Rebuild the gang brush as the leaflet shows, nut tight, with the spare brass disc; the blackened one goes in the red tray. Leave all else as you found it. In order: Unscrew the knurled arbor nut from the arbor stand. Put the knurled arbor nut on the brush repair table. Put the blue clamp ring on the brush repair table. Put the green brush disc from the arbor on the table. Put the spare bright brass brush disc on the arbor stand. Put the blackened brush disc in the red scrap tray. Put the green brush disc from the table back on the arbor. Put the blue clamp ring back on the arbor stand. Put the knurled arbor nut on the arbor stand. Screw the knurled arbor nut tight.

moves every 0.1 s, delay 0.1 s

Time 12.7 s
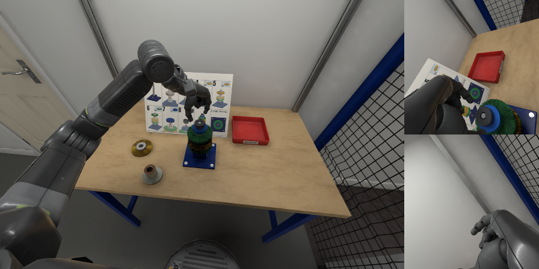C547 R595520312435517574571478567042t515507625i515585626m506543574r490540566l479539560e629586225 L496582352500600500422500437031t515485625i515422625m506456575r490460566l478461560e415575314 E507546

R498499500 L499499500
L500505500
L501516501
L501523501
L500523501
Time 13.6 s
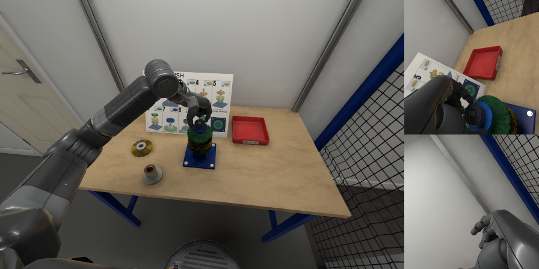C547 R595520312435517574571478567042t515507625i515585626m506543574r490540566l479539560e629586225 L497593352500600500422500437031t515485625i515422625m506456575r490460566l478461560e414581312 E507546

Lt500495500i500505500
hold
Lt500495500i500505500
Lt500495500i500505500
Lt500496500i500505500
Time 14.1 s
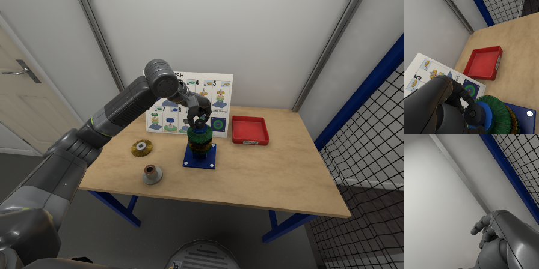C547 R595521312435516574571478567042t515507625i515585626m506543574r490540566l479539560e629586225 L497592352500600500422500437022t515479625i515427626m506456575r490460566l478461560e414581312 E507546

Lt500496500i499500500
Lt500494499i500506499m500500499
Lt501482495i502519495m500500497r500499498l501499498
Lt502471490i504531489r500500497
Lt503468488i505534487m500500497r500500497l501499497
Lt502468488i506534487m500500497r500500497
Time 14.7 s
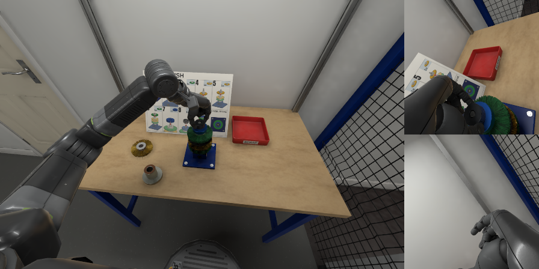C547 R595521312435516574571478567042t515507625i515585626m506543574r490540566l479539560e629586225 L497593352500600500422500437017t516475624i514429625m506456572r490460564l479460558e414581312 E507546

Lm500500497r500500497l500500498
Lt501475492i503527491m500500497r500500497l500500498
Lt501474492i503528491m500500497r500500497l500500498
Lt502471490i504531489m500500497r500500497l500499498
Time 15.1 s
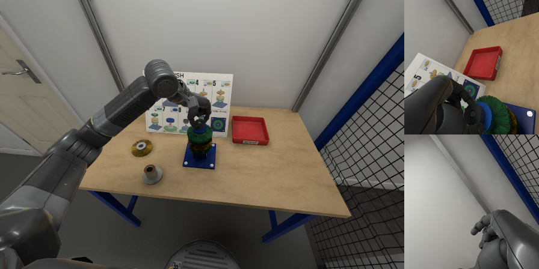C547 R595520312435516574571478567042t515507625i515585626m506543574r490540566l479539560e629586225 L497593352500600500422500437017t516475624i516430625m506456568r490460560l479460555e414581312 E507546

L498500500500488500500t502468488i504534487m500500497r500499497l500499498
L499500500500467500500t502471490i502531489m500500497l500499498
L500500499500451500500t504468488i499533486m500499498l500499498
L499500500500445501500t508468488i499533486m500499498r499499499
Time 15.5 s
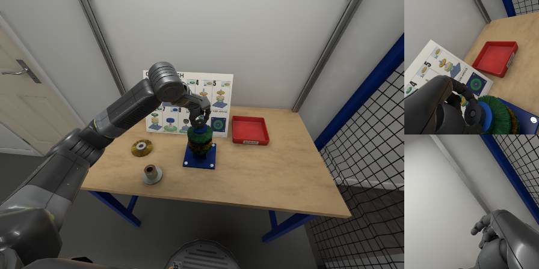C547 R595520312435517574571478567042t515507625i515585626m506543574r490540566l479539560e629586225 L497593352500600500446500416016t512475624i519430626m506456564r491459557l478459552e416581313 E507546

L498500501500447501500e530485515
L497500500500451500500t504468488i506533487r499499499e525470516
L497500499500457500500e519456516
L497500500500474501500t500475492i504526491r500498499l500500499e510466510
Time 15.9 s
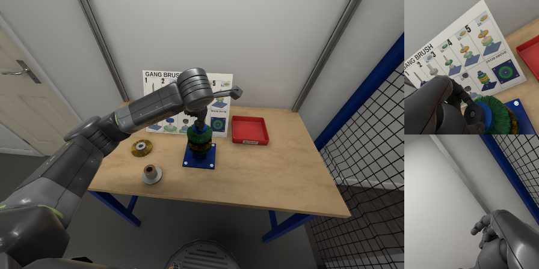C547 R594521312435516574571478567042t515507625i515585626m506543574r490540566l479539560e629586224 L497593353500600500518500402017t518475624i515430625m506455563r490458556l478458551e427575318 E507546

L498500500500490501500t500474492i504527491
Lt500471490i505530489
L497500499t501467488i506533487
Lt500475492i502525491
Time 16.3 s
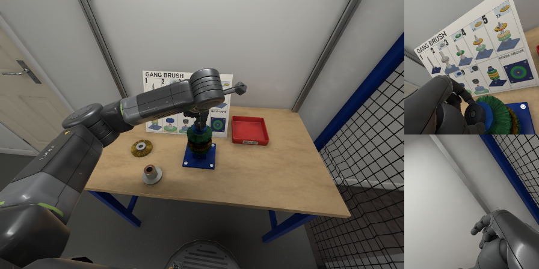C547 R594521312435516574571478567042t515507625i515585626m506543574r490540566l479539560e629586225 L497593353500600500533500406017t517475624i517430626m506455563r490457556l478458550e430567321 E507546

L498499500t500491498i500509498e499495501
Lt499500500i501499500e497492501
L498499498t499501500i500499500e498492501
L499499496t499501500i500498500e499492501
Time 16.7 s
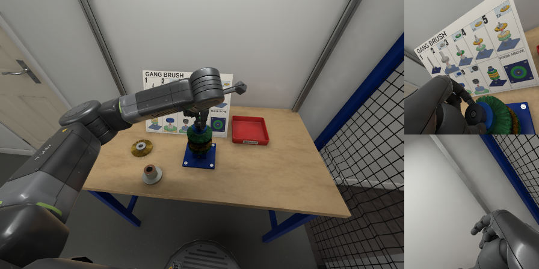C547 R594521312435517574571478567042t515507625i515585626m506543574r490540566l479539560e629586225 L497592353499600500533500406021t519478625i516428626m506455563r490457556l478458550e429564321 E507546

L501500495t499502500i500499500e499493501
L502500493t499506500i500496500m500500502r500501501l500501501e500493501
L503500490t499511500i500491500m500501506r500501502l500501503e501493501
L503500489t498514500i499485499m500502507r500502506l501503504e502494501
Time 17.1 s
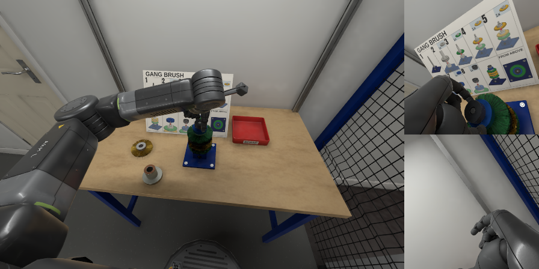C547 R595520312435517574571478567042t515507625i515585626m506543574r490540566l479539560e629586224 L497592351499600500533501406028t517481625i516421626m506455564r490457556l478459551e429561321 E507546

L503500489t498512500i499485499m500501507r500501504l501501505e502494501
L502500490i500490499m500500505r500501507e501493501
L495500489i500495499m500499504r500501505l501500502e494490500
L488500487i500500499r500501503l500500502e488487498
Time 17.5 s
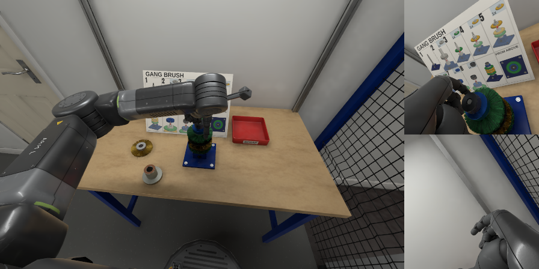C547 R595520312435516574571478567042t515507625i515585626m506543574r490540566l479539560e629586224 L498593346499600500533501406051t515495625i515401624m506457573r490460564l478461557e428557322 E507546

L490499484i500504501r500500502l500500502e490485498
L497498483i500505501r500500501e498484500
L507499485i500508502l501500501e509483502
L515499490i501508502l501500501e515483503
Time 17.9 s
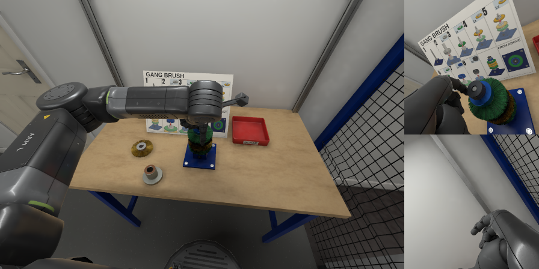C547 R595521312435517574571478567042t515507625i515585626m506543574r490540566l479539560e630586224 L496593340499600500533501406051t515496625i514402624m506456574r490460566l478461559e426552321 E507546

L521498497i502509502e518482503
L524499504i505509502e521481502
L525500513i505506501e517481501
L519501521i505498500e508481499
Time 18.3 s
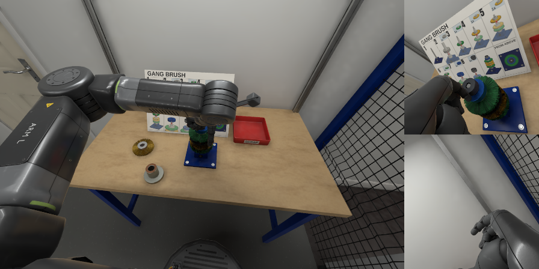C547 R595520312435516574571477567042t515507625i515585626m506543574r490540566l479539560e631586226 L504592339500600501535501406044t515496625i513418626m506456574r490460566l479461559e434545323 E507546

L504502523i503492500e499485498
L490499519i502491499e489489497
L481498510i499497499
L478499501
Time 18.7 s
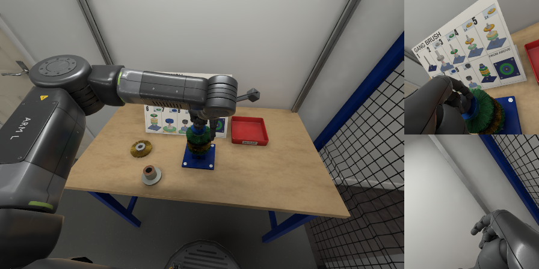C547 R594521312435517574571478567042t515507625i515585626m506543574r490540566l479539560e628586224 L503593346499600500533500406047t515496625i518411626m506456574r490460566l479461559e433538321 E507546

L480498493i497501500
L482499487i496504501
L490499482i497507501
L499499481i498509501
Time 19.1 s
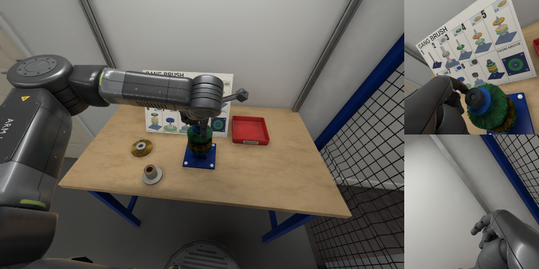C547 R595520312435517574571478567042t515507625i515585626m506543574r490540566l479539560e630586224 L496593343500600500533500406050t515496625i515404625m506456574r490460566l479461559e425538319 E507546

L508499484i499510501e511492501
R500499499 L516499488i501510501e518485501
L521499496i502509501e522489502
L523499504i503506501e521497503
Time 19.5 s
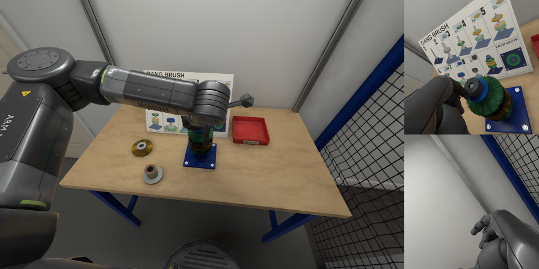C547 R595520312435517574571478567042t515507625i515585626m506543574r490540566l479539560e630586225 L499593338499600500534501406045t515496625i512414625m506456574r490460566l479461559e429535320 E507546

L519500513i503499500e516499502
L511500519i503495500
L500500520i502492500
L490500517i501491500
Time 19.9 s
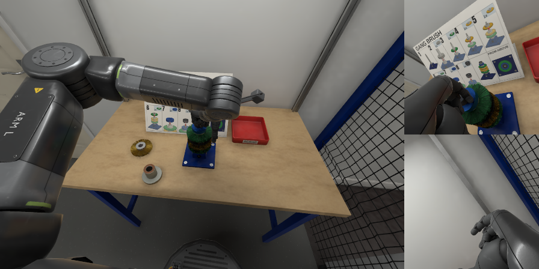C547 R594520312435516574571478567042t515507625i515585626m506543574r490540566l479539560e629585225 L505592344499600500533500405043t515496625i516419626m506456574r490460566l479461559e434534321 E507546

L482500511i500490499
L478500504i499490499
L477500495i496492499
L480499487i495499500
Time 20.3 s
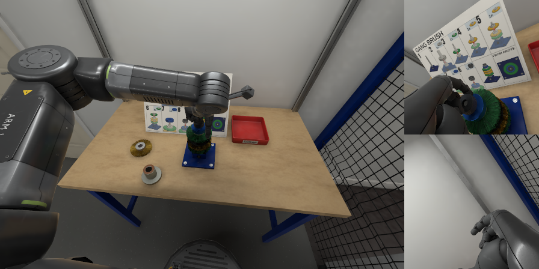C547 R594520312435517574571478567042t515507625i515585626m506543574r490540566l479539560e629585224 L499592346500600500532500405049t515495625i519406625m506456574r490460566l479461559e429535320 E507546

L489499482i496504500
L499499481i497506500
L509499485i499505500
L516499489i501507501e517496503
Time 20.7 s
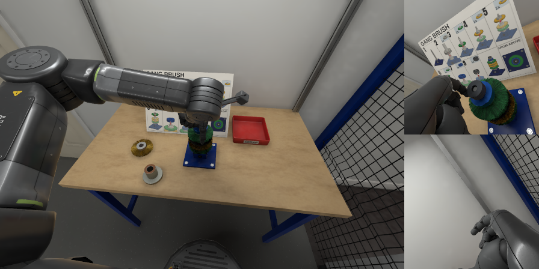C547 R595520312435517574571478567042t515507625i515585626m506543574r490540566l479539560e630585225 L496592340500600500533500406049t515496625i513406624m506456574r490460566l479461559e426535319 E507546

L520499497i503506501
L523499505i504506501
L521501515
L512501520i503494501
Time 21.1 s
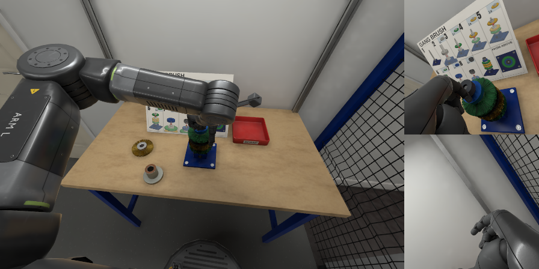C547 R595520312435516574571478567042t515507625i515585626m506543574r490540566l479539560e630586226 L504592340499600501534501406043t515496625i514419625m506456574r490460566l479461559e433534321 E507546

L500501521i502492501
L489500518i501492500
L482500511i500493499
L478499503i499494499
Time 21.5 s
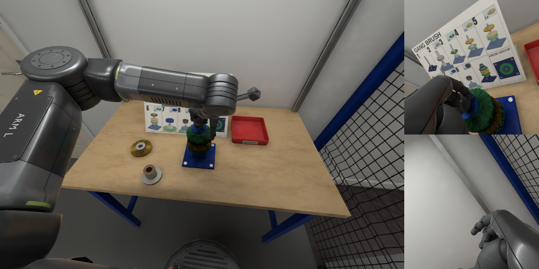C547 R594521312435517574571478567042t515507625i515585626m506543574r490540566l479539560e629586224 L503592346500600500532500405046t515496625i518413626m506456574r490460566l479461559e433535320 E507546

L478499495i498496499
L481499488e485496496
L489499483i498505501
L498498481i497508501
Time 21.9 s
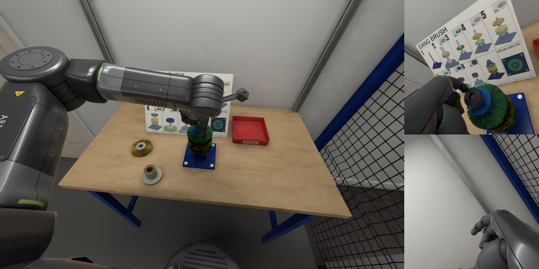C547 R594520312435517574571478567042t515507625i515585626m506543574r490540566l479539560e629586224 L496592344500600500533500405051t515496625i518402624m506456574r490460566l479461559e426535319 E507546

L508498484i497511501
L516499488i499512501
L521499496i502511501
L524499504i503509501
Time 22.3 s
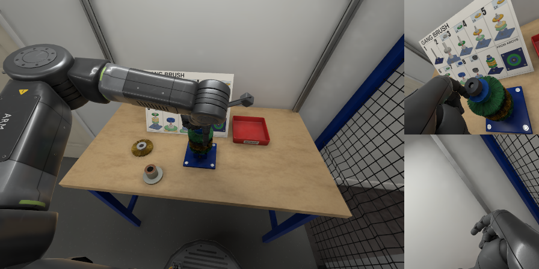C547 R595520312435517574571478567042t515507625i515585626m506543574r490540566l479539560e630586225 L499592338499600500534501406047t515496625i512411625m506456574r490460566l479461559e429534320 E507546

L521501514
L512501520i503496501
L500501520i502493501
L489501517i502492500
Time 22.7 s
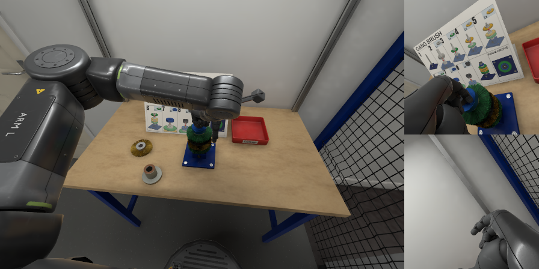C547 R595520312435516574571478567042t515507625i515585626m506543574r490540566l479539560e629586225 L505592343499600500533501406043t515496625i515418626m506456574r490460566l479461559e435535321 E507546

L482500511i500494499e486499498
L478499503i499492499e483498497
L477499495i498494499e481497496
L480500487i497500500
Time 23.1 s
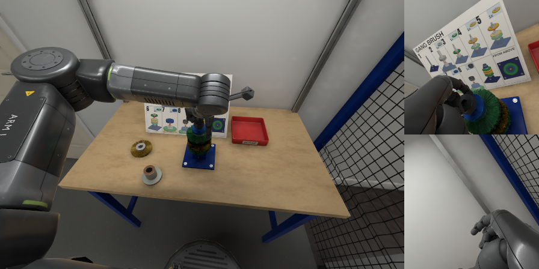C547 R594521312435517574571478567042t515507625i515585626m506543574r490540566l479539560e629586224 L498593346500600500532500405050t515496625i519404625m506456574r490460566l479461559e427535319 E507546

L489499482i497504500
L499498481i497507501
L509499484i497509501
L516499488i499511501
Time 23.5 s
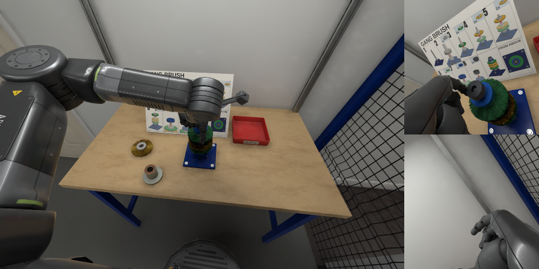C547 R595520312435517574571478567042t515507625i515585626m506543574r490540566l479539560e630586224 L496592340500600500533500406050t515496625i514404624m506456574r490460566l479461559e426534319 E507546

L521499496i502511502
L525499504i503510501
L522500514
L512502519i503496500
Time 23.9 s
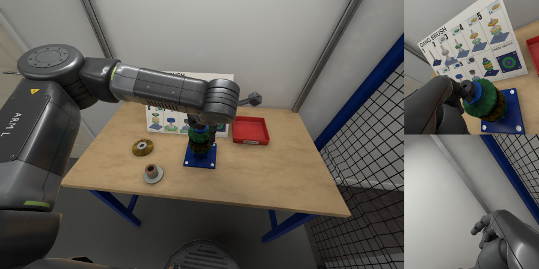C547 R595520312435516574571478567042t515507625i515585626m506543574r490540566l479539560e630586226 L504592340500600501534501406042t515496625i513420625m506456574r490460566l479461559e434534322 E507546

L500502520i503493500
L490501517i502491500
L482500511i500491500e486499498
L478500505i499490500e483498497
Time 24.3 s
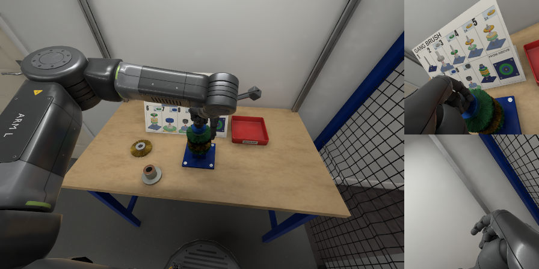C547 R594521312435516574571478567042t515507625i515585626m506543574r490540566l479539560e629586224 L504592346500600500532500405044t515496625i518417626m506456574r490460566l479461559e433535321 E507546

L483500501i498494500e487497497
Li498501500e497498499
Li498502500
L501498499i497503500
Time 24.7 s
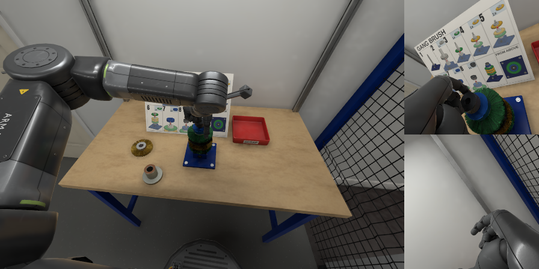C547 R595520312435517574571478567042t515507625i515585626m506543574r490540566l479539560e630586225 L499592347500600500533500405049t515496625i516406625m506456574r490460566l479461559e429534320 E507546

Li498505500
Li499506500
L497499498i500507500
L492499493i500507500
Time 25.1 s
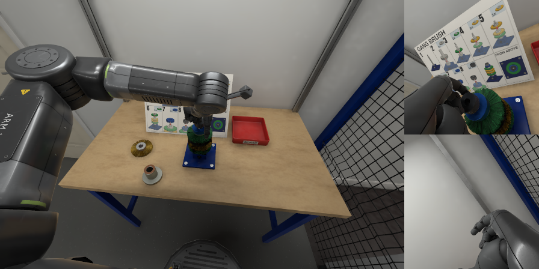C547 R595521312435517574571478567042t515507625i515585626m506543574r490540566l479539560e629586224 L499592347499600500533500406049t515496625i514407625m506456574r490460566l479461559e429534320 E507546

L488499487
L491498482i501508501
L499498481i502509501
L508499484
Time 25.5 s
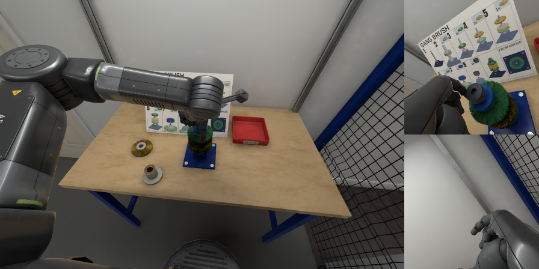C547 R595520312435517574571478567042t515507625i515585626m506543574r490540566l479539560e630586224 L496592342500600500533500406048t515496625i513409624m506456574r490460566l479461559e426534319 E507546

L516500489i503507501
L521500498i503503501
L521500507i503499501
L515500514i502494501
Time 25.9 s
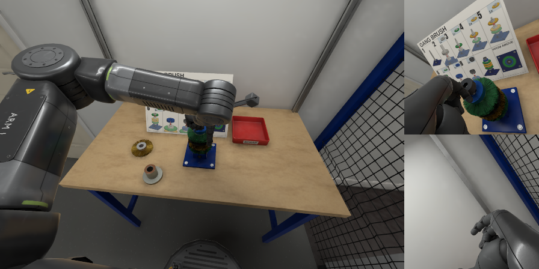C547 R595521312435516574571478567042t515507625i515585626m506543574r490540566l479539560e629586225 L503592339499600500533501406043t515496625i516419626m506456574r490460566l479461559e433534321 E507546

L507500518i501493500
L498500517i500494499
L491499514i499495499
L484498509i499495499
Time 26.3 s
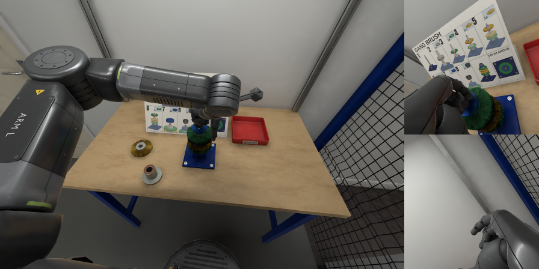C547 R594521312435517574571478567042t515507625i515585626m506543574r490540566l479539560e629586224 L505592345499600500533500405045t515495625i517413626m506456574r490460566l479461559e434535321 E507546

L480499503e484498497
L485499499i498500500e487496497
Li497504500
hold
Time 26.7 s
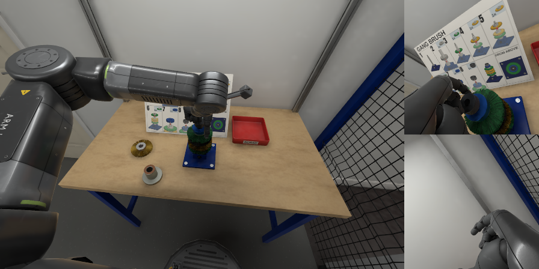C547 R594520312435517574571478567042t515507625i515585626m506543574r490540566l479539560e630586224 L499592347500600500533500405049t515496625i515406625m506456574r490460566l479461559e429534320 E507546

Li498506501
Li499507501
L499499499t500498500i501505501
L496499505t500493500i502502501
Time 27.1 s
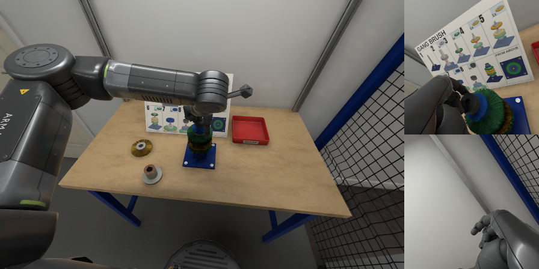C547 R595520312435517574571478567042t515507625i515585626m506543574r490540566l479539560e629586224 L499592347499600500533500406049t515495625i514406625m506456574r490460566l479461559e429534319 E507546

L494499511t500489500
L494499513t500499500i501504500
L494499513t500491499i500516500m500500498r500500498l500500499
L496499508t500501500i499500500m500501500r499500500l500500501
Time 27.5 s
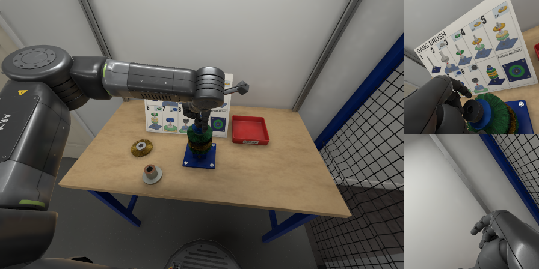C547 R595520312435516574571478567042t515507625i515585626m506543574r490540566l479539560e629586225 L498591352499600500533500405040t515489625i515411626m506456574r490460566l479461559e428535320 E507546

Lt500498500i500501500m500500501r500500501l500500501
L499499500t500499500i500503499r500500501
Li500509500
Lt501489499i501509500m500500499r500500499l500500499
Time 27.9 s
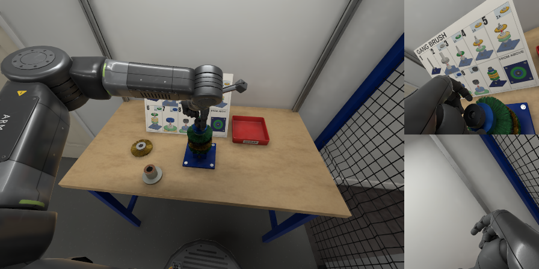C547 R595520312435517574571478567042t515507625i515585626m506543574r490540566l479539560e629586225 L497591353499600500533500406033t515485624i515418625m506456574r490460566l479461560e427535319 E507546

Lt502476495i502520497m500500497r500500497l500500497
Lt500499500i500503500m500501500r501500500l501500500
Lt499506501i499499501m500500501r500500501
Lt499496499i500506499m500500501r500500501l500500501
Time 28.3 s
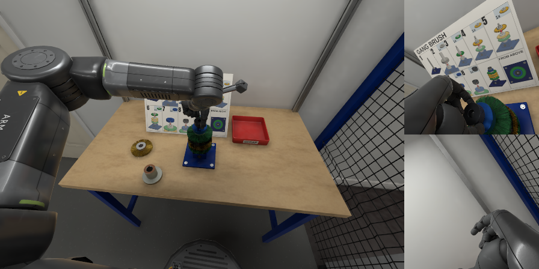C547 R595520312435516574571478567042t515507625i515585626m506543574r490540566l479539560e629586225 L497591353499600500533500405022t516480624i515427626m506457574r491460566l479461559e427535320 E507546

Lt500485497i501516496m500500497r500500497l500500498
Lt501479495i502520494r500500497
Li502517495m500500497r500500497l501500497
Lt502480495i503517495m500500497r500500497
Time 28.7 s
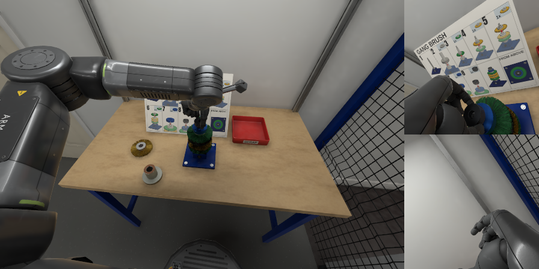C547 R595520312435517574571478567042t515507625i515585626m506543574r490540566l479539560e629586225 L497591353499600500533500406017t515477624i515432625m507457571r490460563l479461557e427535319 E507546

Lt501481495m500500497l501499498
Lm500500497r500500497l500500498
Lm500500497l500500498
Lm500500497r500500497l500500498
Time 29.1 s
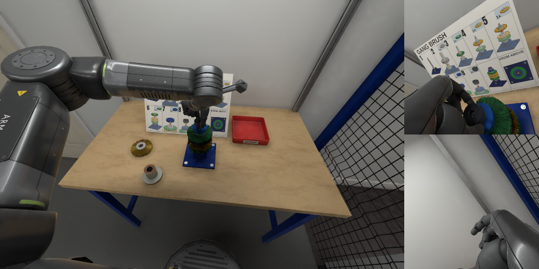C547 R595520312435517574571478567042t515507625i515585626m506543574r490540566l479539560e629586225 L497591353499600500533500406017t515477624i516432625m507457567r491460560l479460554e427535320 E507546

R497500500 L499498500
R491504503499498498500 L499492500m500499498r499499498l500499498
R482510507498495496500 L499485500
R472516512497492494500 L499480500500502499500
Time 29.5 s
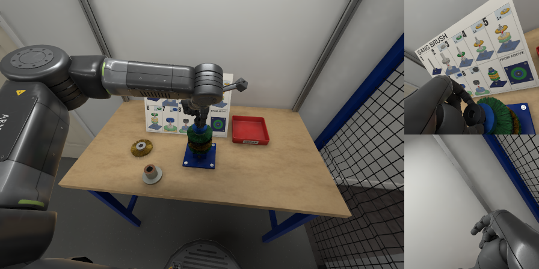C547 R592522313434518573569477569042t515507625i515585626m506543574r490540566l479539560e629585224 L497590353499600500533500406018t515477624i516431625m507456564r490460557l479460552e427534319 E507546

R464521516496490493500 L498478500500503499500m500499499r500498499l500499499
R460524517496489491500 L495482500500505500500
R459525517496489491500 L492489500500506500500
R463522516496490492500 L489500501500506500500
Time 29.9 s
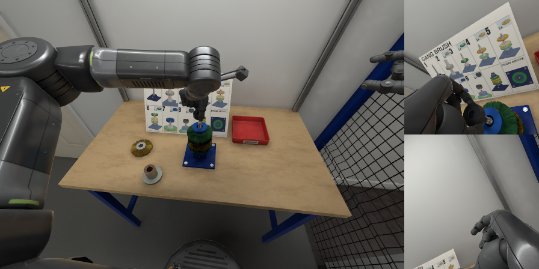C547 R577532319427530561555474579042t515507625i515585626m506543574r490540566l479539560e631580224 L496582353500600500527500404018t515477624i516431625m507455563r490458556l478458551e425531318 E507546

R468519514496491493500 L486507502500505500500e484502496
R472517512497492494500e508458500 L484511502500505500500
R478514510497494495500e501495518 L484511502500505500500
R480511508498495496500e494526534 L483513502500505500500
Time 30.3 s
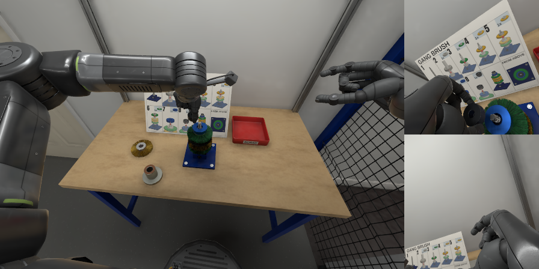C547 R565541325423541550542474587042t515507625i515585626m506543574r490540566l479539560e636565225 L491586354500600500520500402018t515476624i516431625m507455563r490458556l478458551e418532316 E507546

R479511508498494496500e492526535 L483513502500506500500
R480511509498495496500 L482513502500506500500
R476513510497494495500 L478516503500507500500
R467519513496491493500 L469525504500510499500
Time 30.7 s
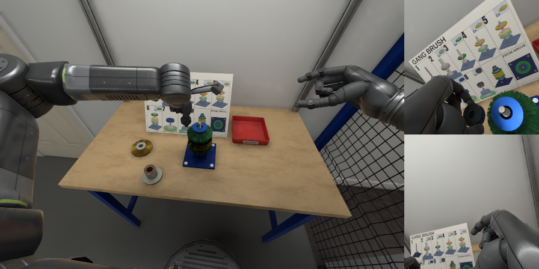C547 R556547328422546542534475591042t515507625i515585626m506543574r490540566l479539560e633574238 L484592355500600500511500401018t515476624i516431625m507455563r490458556l478458551e410536314 E507546

R459524517496489491500 L464533505500513499500t503481495r500499499
R456526519495488491500 L465539505500514500500e465520480
R456526519495488491500 L473544504500515500500e474520483
R458526518495489491500 L482547502500515500500e483522488
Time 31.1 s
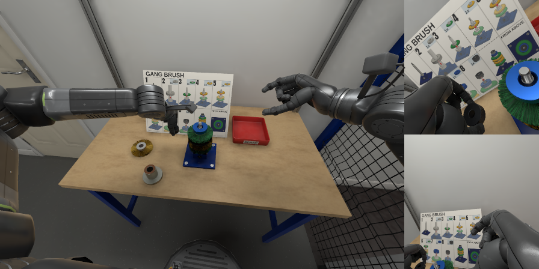C547 R540558335423558525515479597042t515507625i515585626m506543574r490540566l479539560e626580257 L470607358500600500492500400018t516476624i516431625m507455563r490457556l478458551e396544307 E507546

R458526517496489491500 L490549500500514500500e489523492
R459526517496489491500 L496547499501513499500e497520497
R458527518495488491500 L499543499501512499500
R458527518495489491500 L500534499500509500500t500481495
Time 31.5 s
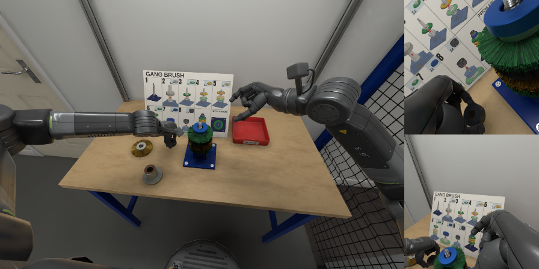C547 R522570343429570508496485599042t515507625i515585626m506543574r490540566l479539560e614584274 L466628358500600500472500404018t517476624i516431625m507455563r490457556l478458551e391553303 E507546

R458525517496489491500 L501524499500506500500
R459525517496489491500 L501517499
R464524515496490492500 L501510498
R472522511497492494500 L501504499
